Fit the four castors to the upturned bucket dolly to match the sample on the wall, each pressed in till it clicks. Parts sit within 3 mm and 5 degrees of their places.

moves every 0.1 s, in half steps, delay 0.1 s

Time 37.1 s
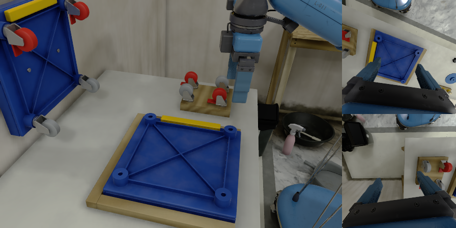C535 R565593520500600500492500400094e637554494 L536578385500600500492500400094e612545378

hold
B501501497
B505502491
R500500500 L500500500 B510504482
B516505473
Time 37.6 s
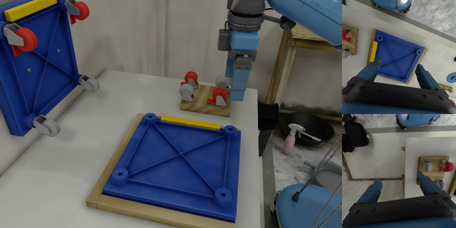C535 R566592522500600500490500400094e637554494 L534578387500600500490500400094e610545378

B520507465
B524508459
B527510453
B529510448
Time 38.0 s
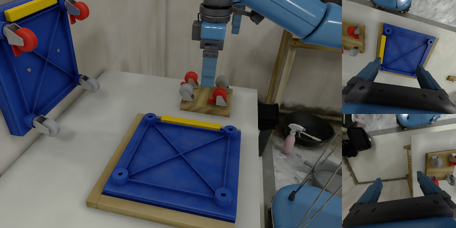C535 R567593533500600500479500402094e636555497 L521578403500600500479500402094e597545385

B531511445
B532511444
B532511444
B531510445
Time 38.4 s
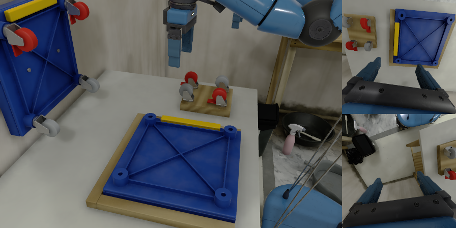C535 R573593549500600500463500407094e635554502 L505578428500600500463500407094e578545397

B529510448
B527509452
B523508458
B519507465
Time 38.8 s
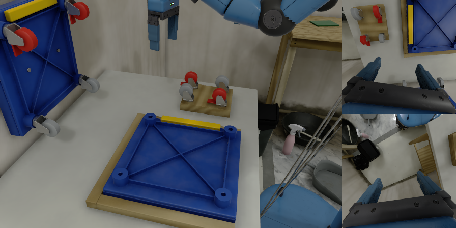C535 R581593563500600500449500414094e634554507 L495579454500600500449500414094e561545413

B515505473
B511504482
B505502491
hold
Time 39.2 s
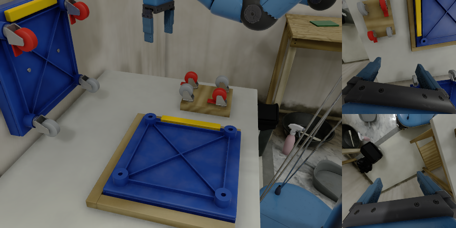C535 R585593569500600500443500418094e634554510 L491579467500600500443500418094e554545422

hold
hold
hold
hold
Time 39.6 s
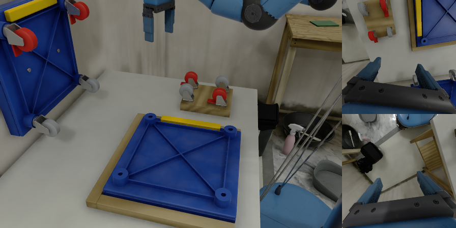C535 R586593569500600500443500418094e635554510 L492578467500600500443500418094e553545423

L499502503500500500464
L509512506500498500500
L520524513500494500500
L534538524500490500500
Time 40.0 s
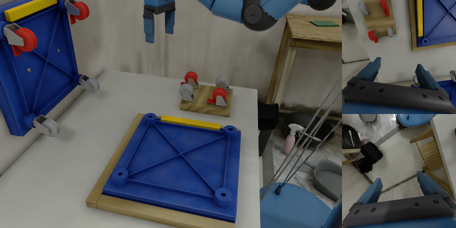C535 R585593569500600500443500418094e635554510 L493580468500600500444500417094e554546423

L544550532500486500500
L548560538500484500500
L552566541500484500500
L553566542500484500500
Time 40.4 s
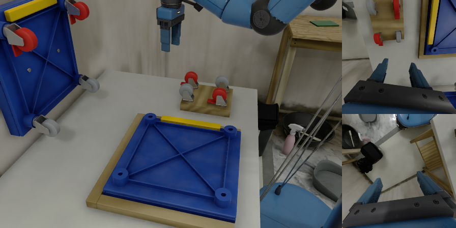C535 R586593569500600500443500418094e635554510 L503592476500600500453500412058e560548423

L552566541500482500500
L552566541502482499500
L553564540503484501500
L549558537501486502500
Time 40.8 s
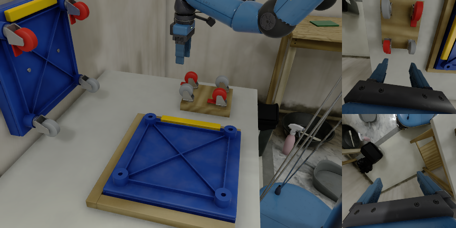C535 R585593569500600500443500418094e635554510 L514607485501600500465500406058e566551425

L545552533500486500500
L534542528502488499500
L525532522502492499500
L518520514500494500500
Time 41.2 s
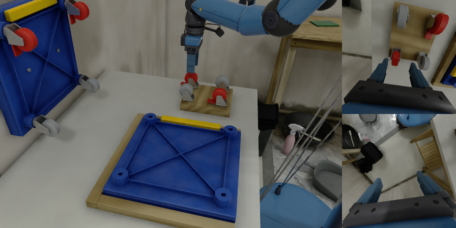C535 R585593569500600500443500418094e635554510 L523618492500600500475500403058e570551428

L511510507501496502500
L507504503
hold
L501500502
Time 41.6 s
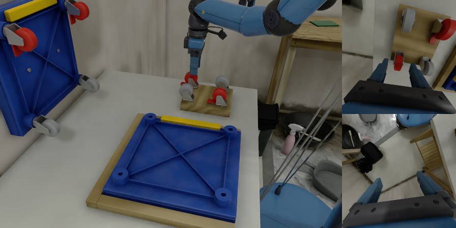C535 R585593569500600500443500418094e635554510 L525621493500600500477500403058e571551429

hold
hold
hold
L499514498
L497530499
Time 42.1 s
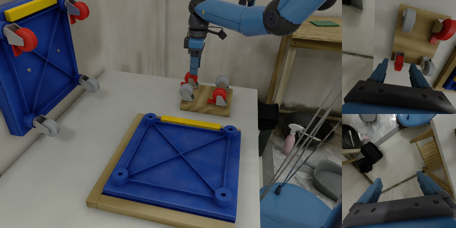C535 R585593569500600500443500418094e635554510 L525621494500600500477500403058e571551429

L498544501
L500552500
L500548500
L500538500
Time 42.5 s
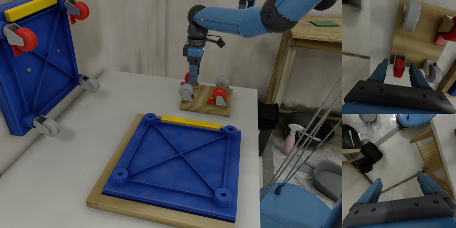C535 R585593569500600500443500418094e635554510 L525630494500600500477500403058e569549431

L500524500
L500512500
L502504499
hold
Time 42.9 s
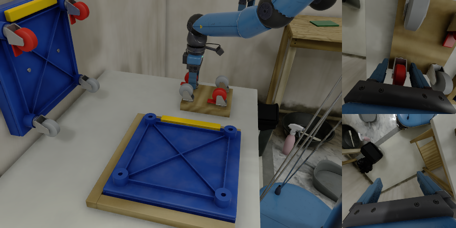C535 R585593569500600500443500418094e635554510 L525636494500600500477500403058e568547433

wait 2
L500500500500500500460
L500500500500500500460
L500500500500500500460
hold
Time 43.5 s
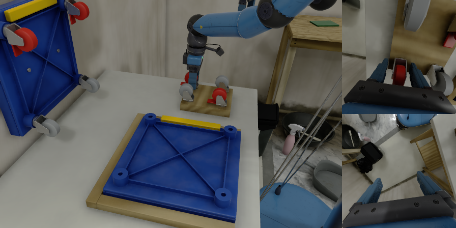C535 R585593569500600500443500418094e635554510 L525636494500600500477500403057e568547433

L500498500500500500460
L500498500500500500464
hold
hold
L500488500
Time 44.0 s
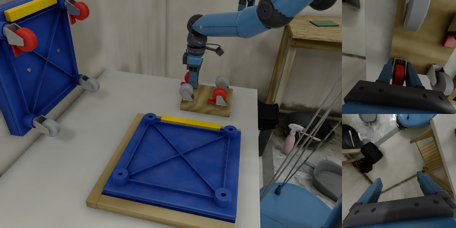C535 R585593569500600500443500418094e635554510 L525636494500600500477500403035e568547433

L500470500
L500448496
L496426490
L484416475
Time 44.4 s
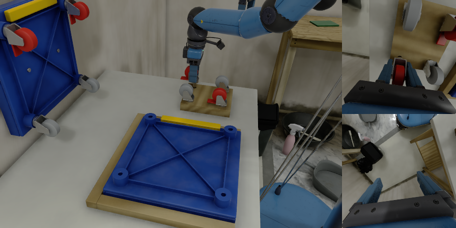C535 R585593569500600500443500418094e635554510 L525628493500600500477500403035e570549431

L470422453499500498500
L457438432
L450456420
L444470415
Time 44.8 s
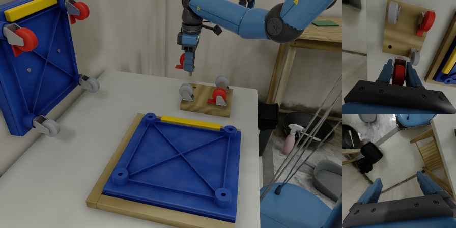C535 R586593569500600500443500418094e635554510 L517612482500600500477500403035e571553423

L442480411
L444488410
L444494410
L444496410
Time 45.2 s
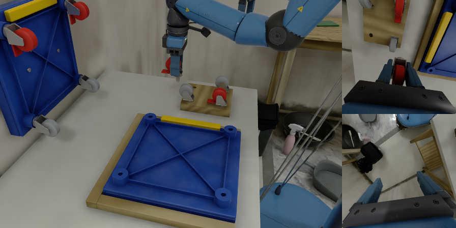C535 R585593569500600500443500418094e635554510 L505609462501600500477500403035e568555415

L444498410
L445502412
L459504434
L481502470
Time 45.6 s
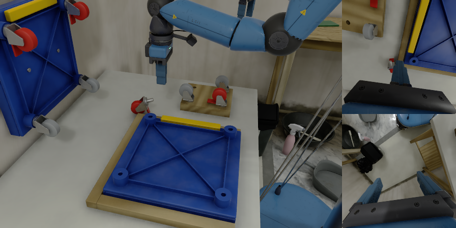C535 R585593569500600500443500418094e635554510 L493609443501600500477500403000e564555408

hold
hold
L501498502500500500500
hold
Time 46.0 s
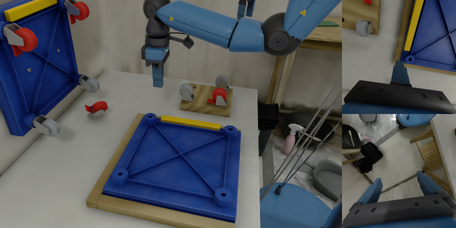C535 R585593569500600500443500418094e635554510 L492609441500600500477500403000e563555407

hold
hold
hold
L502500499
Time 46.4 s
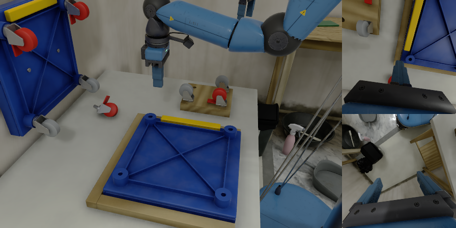C535 R585593569500600500443500418094e635554510 L491609441501600500477500403000e563555407

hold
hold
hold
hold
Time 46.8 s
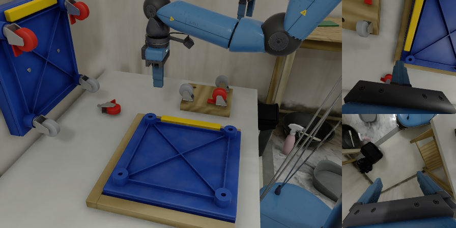C535 R585593569500600500443500418094e635554510 L492609441501600500477500403000e564555407

hold
L487500506503504505540
L472500513506508513540
L456500520508512521540
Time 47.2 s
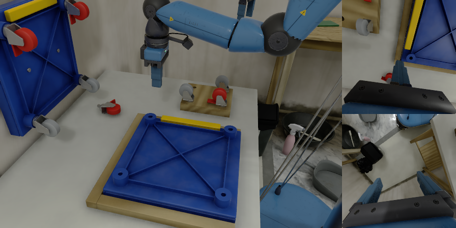C535 R585593569500600500443500418094e635554510 L490609442498600502475501403000e563555407

L438500529513516528540
L425500538517520534540
L415500542520524539540
L411498542519524542540
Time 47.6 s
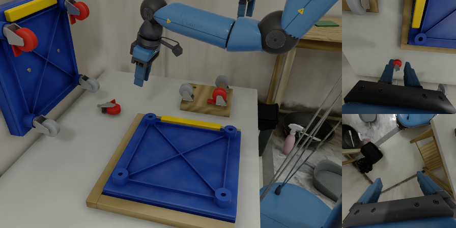C535 R585593569500600500443500418094e635554510 L475609449477596514461504408036e562554408

L413496543518524540537
L423496539517522539500
L433496533516518533500
L449496525512514526500
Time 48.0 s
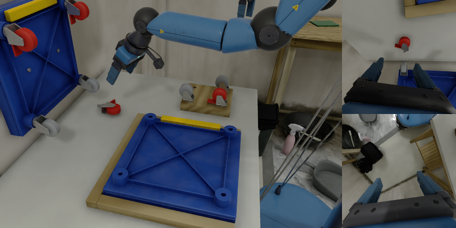C535 R585593569500600500443500418094e635554510 L457609458455583531445502416081e558552408

L467496516508510516500
L485498507505504508500
hold
hold
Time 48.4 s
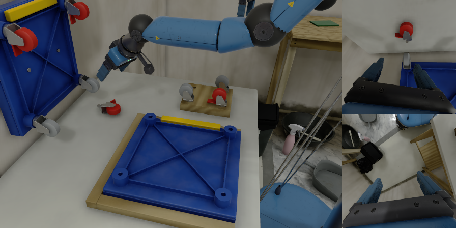C535 R585593569500600500443500418094e635554510 L451608461449577538440500420081e554550409

hold
R500500500
R500508500e500508500 L500508500e500508500
R500522500e500524500 L500522500e500522500
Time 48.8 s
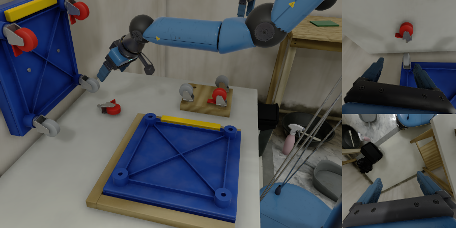C535 R585593569500600500443500418094e635554510 L451608461448576539440500420081e555550409

R500538500e500536500 L500538500e500536500
R500548500e502542499 L500548500e498540501
R500550500e502542499 L500550500e498540501
R502542499e502542499 L500542500e498540501
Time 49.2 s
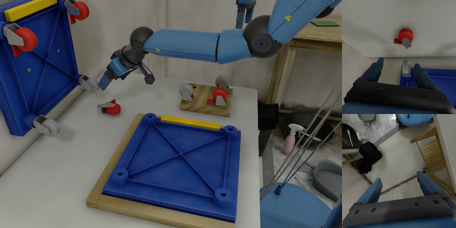C535 R585602569500600500443500418094e635561509 L451618461448576539440500420081e554557409

R502538499e500542500 L500540500e500540500
R500540500e500540500 L502538499e500540500
R500538500e500540500 L502538499e500540500
R500536500e500540500 L500538500e500540500
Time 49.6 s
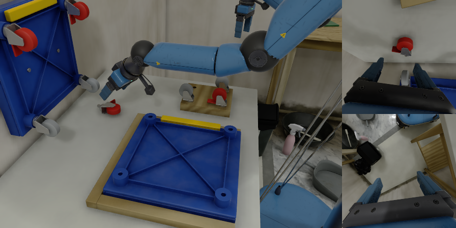C535 R585611569500600500443500418094e635570509 L451627461448576539440500420081e554566409

R500534500e498540501 L500534500e500542500
R500524500e498536501 L500524500e502538499
Le502520499
hold
